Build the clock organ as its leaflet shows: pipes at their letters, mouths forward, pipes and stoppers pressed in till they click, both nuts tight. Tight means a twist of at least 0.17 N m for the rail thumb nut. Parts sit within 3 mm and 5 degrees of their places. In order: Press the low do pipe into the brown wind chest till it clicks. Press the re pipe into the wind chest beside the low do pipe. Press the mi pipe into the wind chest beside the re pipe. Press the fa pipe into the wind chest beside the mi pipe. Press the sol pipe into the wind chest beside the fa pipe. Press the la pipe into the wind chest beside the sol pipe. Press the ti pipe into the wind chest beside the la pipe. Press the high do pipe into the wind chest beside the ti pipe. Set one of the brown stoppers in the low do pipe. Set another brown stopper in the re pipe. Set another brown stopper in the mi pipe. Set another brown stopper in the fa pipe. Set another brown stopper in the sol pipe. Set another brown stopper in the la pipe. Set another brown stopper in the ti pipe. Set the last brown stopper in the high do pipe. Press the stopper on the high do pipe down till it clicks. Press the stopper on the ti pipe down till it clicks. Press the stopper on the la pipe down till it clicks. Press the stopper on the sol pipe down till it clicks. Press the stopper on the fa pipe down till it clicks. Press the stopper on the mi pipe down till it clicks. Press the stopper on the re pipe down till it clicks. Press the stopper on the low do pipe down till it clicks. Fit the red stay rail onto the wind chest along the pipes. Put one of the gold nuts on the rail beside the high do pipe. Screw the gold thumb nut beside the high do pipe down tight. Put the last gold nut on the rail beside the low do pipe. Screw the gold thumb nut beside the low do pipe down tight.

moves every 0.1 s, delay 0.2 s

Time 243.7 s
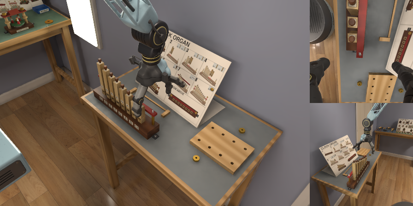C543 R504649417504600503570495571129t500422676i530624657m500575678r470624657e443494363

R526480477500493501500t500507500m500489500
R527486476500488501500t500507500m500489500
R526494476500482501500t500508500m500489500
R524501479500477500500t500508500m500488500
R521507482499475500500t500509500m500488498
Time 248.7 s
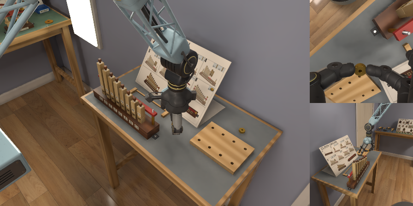C543 R516665405500600500497500600019t500476658i530598675m500518660r470597675e463507355

R468489530
R474497523
R482502517
R490504509
hold
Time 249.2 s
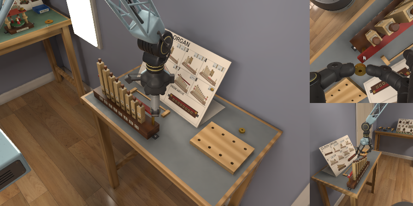C543 R501661419500600500500500600019t500476658i530595676m500518660r470595676e456502364

hold
hold
R499501500501500498500
R498501499503500497500
R498502499
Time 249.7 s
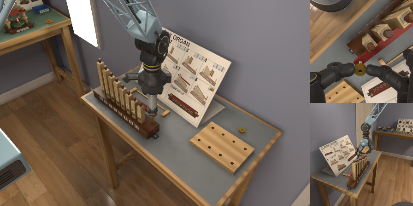C543 R500662420500600500500500600019t500476658i530595676m500518660r470595676e455502365

R500503499
R500505500
R500505501
R500505500
R500506500
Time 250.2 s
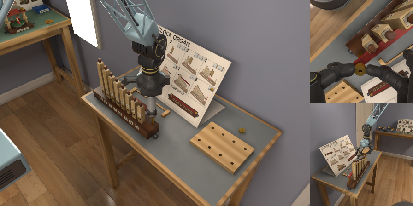C543 R500664420502600503500497600019t500476658i530595676m500518660r470595676e455502365

R500505500
R500503500500503500500
R501501500500521499500
R501501500500541499500
R501500500499552500500
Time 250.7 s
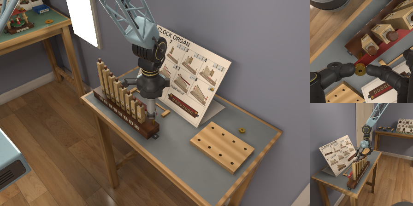C543 R500666420503600503511497599019t500476658i530595676m500519660r470595676e455503367

R502500500499554500500
R502500499499555500500
R501500499500555499500
R501500499500541499500
R501500499500519500500
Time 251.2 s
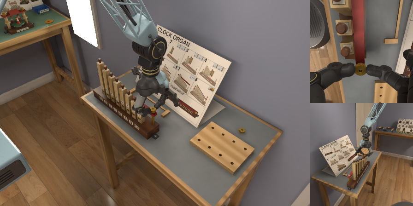C543 R501666420503600499588497547019t500476658i530595676m500519660r470595676e447502382

hold
R500500498
Rm500494497
Rt500501500m500497499
R500500499500497500500t500499500m500499500
R499500499500487501500m500501500
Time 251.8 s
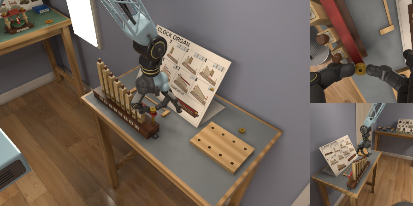C543 R501666420503600499595497531019t500476658i530595676m500519660r470595676e446502384

R499501500501474503500t500499500
R499501500501465504500t500499500m500501500
R499501500501461502500t500498500m500501500e517503477
R499500501501459501500t500496500m500503500
R499500500500460501500
